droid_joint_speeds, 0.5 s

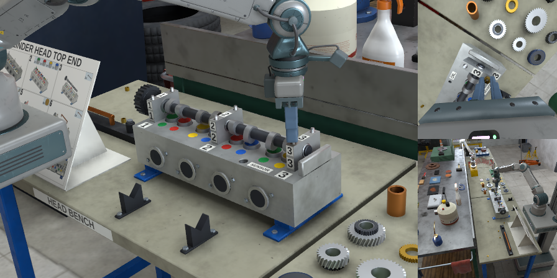R joints 83 59 44 69 -40 67 -165, 377 -559 192, 0 0 -100, -80 -60 0, 12. Torso joints 601. Base. Camera -470 -1262 712, 61 67 -43, 71 -70 -9

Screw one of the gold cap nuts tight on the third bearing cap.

[-0.20, -0.12, -0.41, 0.00, 0.37, -0.12, 1.89, 0.92, 0.000, 0.000, 0.000, 0.000]
